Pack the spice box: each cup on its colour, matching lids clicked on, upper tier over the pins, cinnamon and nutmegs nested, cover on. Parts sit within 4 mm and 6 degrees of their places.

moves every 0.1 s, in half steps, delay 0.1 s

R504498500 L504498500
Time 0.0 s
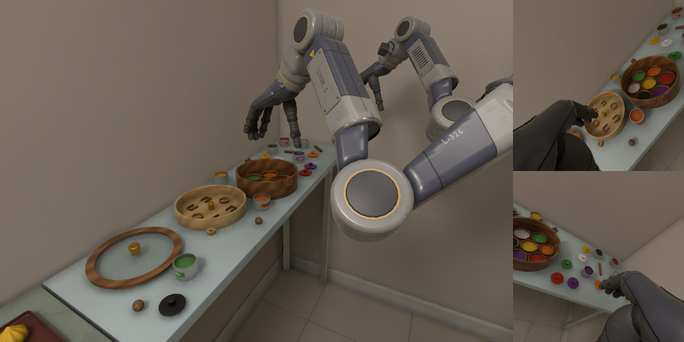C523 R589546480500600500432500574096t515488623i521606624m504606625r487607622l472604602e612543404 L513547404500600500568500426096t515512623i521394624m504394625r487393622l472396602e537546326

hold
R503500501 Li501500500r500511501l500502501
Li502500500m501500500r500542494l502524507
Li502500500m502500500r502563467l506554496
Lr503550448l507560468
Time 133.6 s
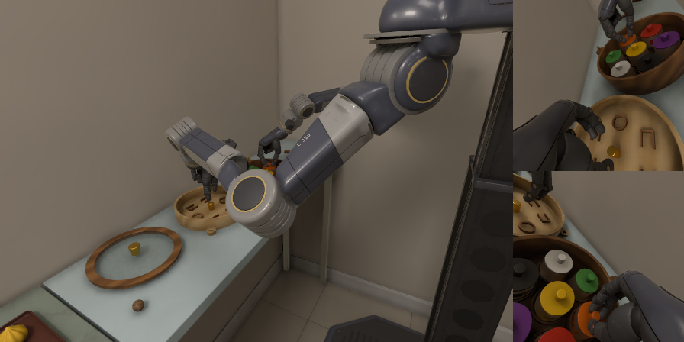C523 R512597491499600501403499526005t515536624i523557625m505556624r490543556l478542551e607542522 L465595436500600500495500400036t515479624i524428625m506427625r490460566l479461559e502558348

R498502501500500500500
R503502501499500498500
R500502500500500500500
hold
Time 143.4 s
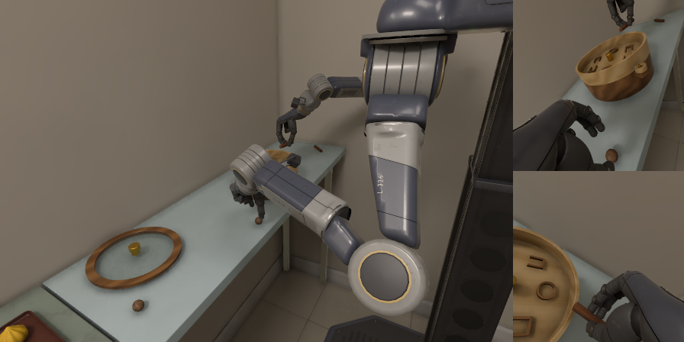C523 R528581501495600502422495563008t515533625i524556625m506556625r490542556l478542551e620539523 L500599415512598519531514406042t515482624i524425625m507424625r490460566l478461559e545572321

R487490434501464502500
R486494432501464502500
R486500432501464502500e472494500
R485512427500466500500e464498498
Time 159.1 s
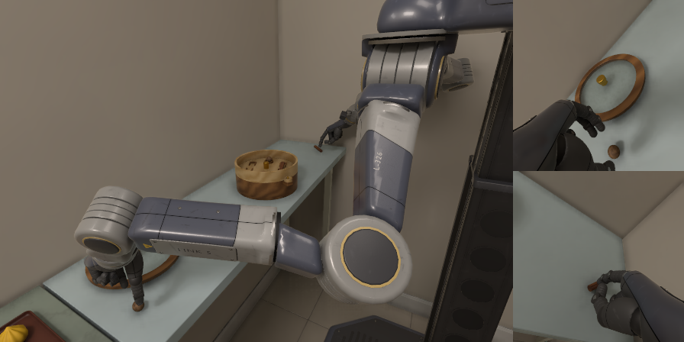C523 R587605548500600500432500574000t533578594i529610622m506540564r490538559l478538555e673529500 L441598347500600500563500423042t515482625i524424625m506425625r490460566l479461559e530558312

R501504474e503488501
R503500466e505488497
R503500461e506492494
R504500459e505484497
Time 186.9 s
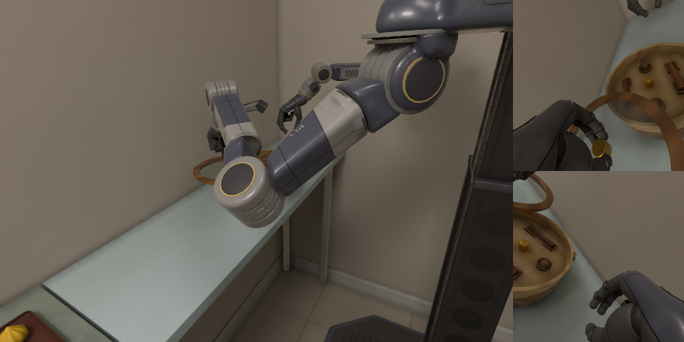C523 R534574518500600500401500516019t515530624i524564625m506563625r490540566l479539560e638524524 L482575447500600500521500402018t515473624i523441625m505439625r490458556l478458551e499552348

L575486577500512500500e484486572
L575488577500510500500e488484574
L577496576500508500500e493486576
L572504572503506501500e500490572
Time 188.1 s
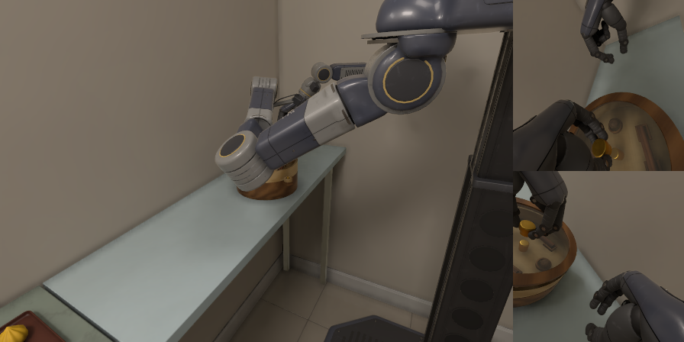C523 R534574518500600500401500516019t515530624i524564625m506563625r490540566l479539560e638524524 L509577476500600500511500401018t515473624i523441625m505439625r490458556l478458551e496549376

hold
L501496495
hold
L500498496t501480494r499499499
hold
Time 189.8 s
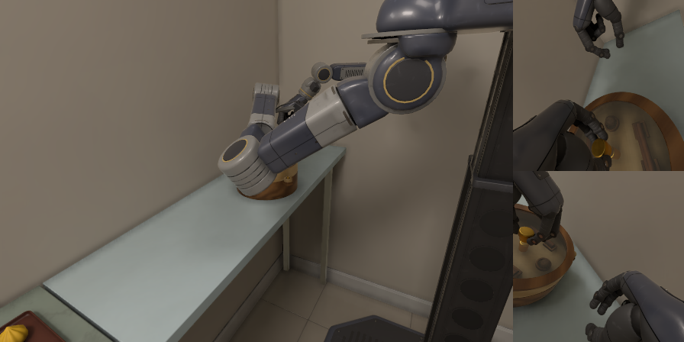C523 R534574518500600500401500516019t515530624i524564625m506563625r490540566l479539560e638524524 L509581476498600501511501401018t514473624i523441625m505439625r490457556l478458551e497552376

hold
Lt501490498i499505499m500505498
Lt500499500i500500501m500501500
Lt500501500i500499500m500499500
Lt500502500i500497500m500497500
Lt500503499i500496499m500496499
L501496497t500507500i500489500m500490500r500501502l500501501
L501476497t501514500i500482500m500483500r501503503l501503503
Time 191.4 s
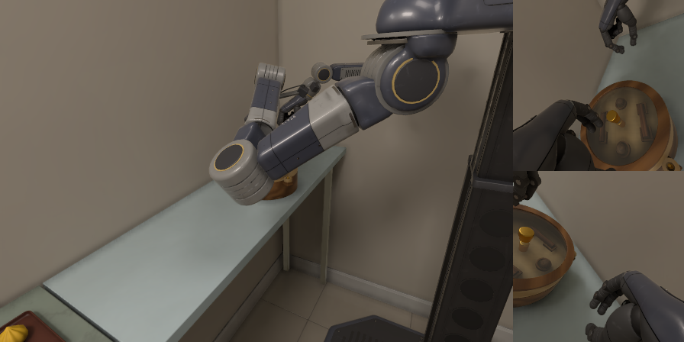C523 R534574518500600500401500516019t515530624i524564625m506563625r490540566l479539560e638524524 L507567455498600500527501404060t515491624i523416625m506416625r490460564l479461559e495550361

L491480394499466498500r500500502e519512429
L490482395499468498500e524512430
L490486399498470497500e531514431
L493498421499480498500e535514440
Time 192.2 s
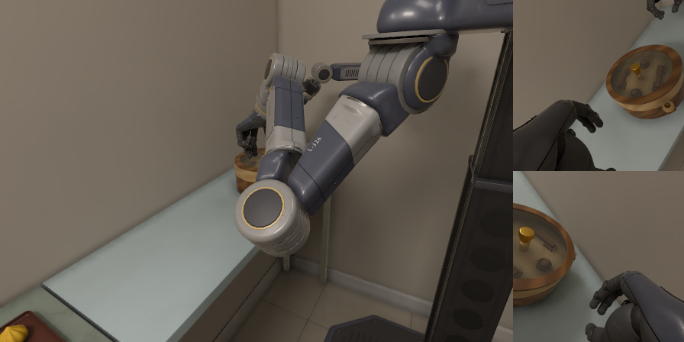C523 R534574518500600500401500516019t515530624i524564625m506563625r490540566l479539560e638524524 L503563419500600500558500419060t515491624i523416625m506416625r490460566l479461560e507557334

hold
hold
hold
hold
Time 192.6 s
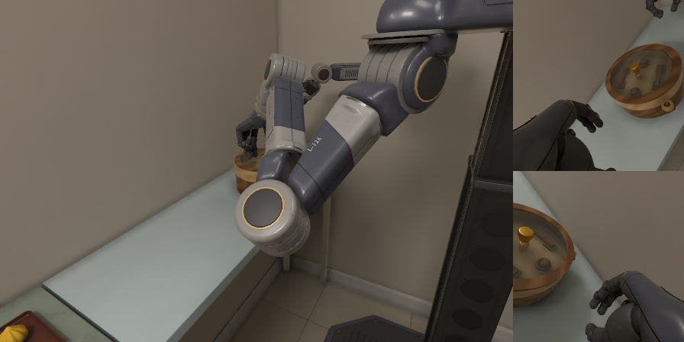C523 R534574518500600500401500516019t515530624i524564625m506563625r490540566l479539560e638524524 L503563420500600500558500419060t515491624i523416625m506416625r490460566l479461560e507556335

hold
hold
hold
hold
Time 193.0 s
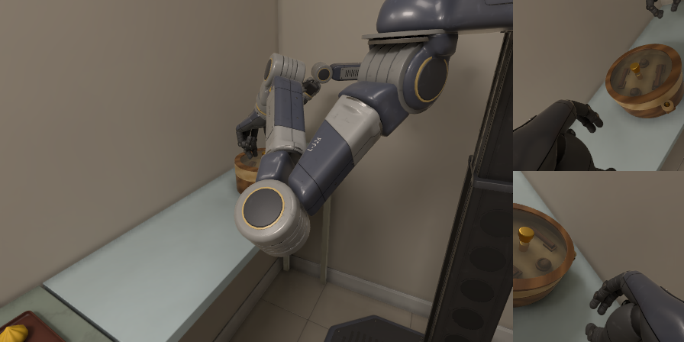C523 R534574518500600500401500516019t515530624i524564625m506563625r490540566l479539560e638524524 L503563420500600500558500419060t515491624i523416625m506416625r490460566l479461560e507556335

hold
hold
hold
hold
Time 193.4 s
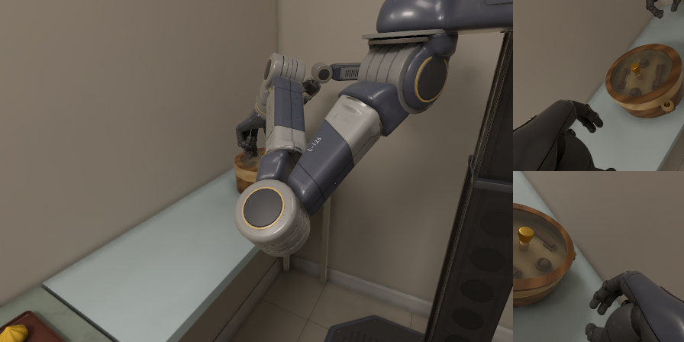C523 R534574518500600500401500516019t515530624i524564625m506563625r490540566l479539560e638524524 L503563420500600500558500419060t515491624i523416625m506416625r490460566l479461560e507556335

done
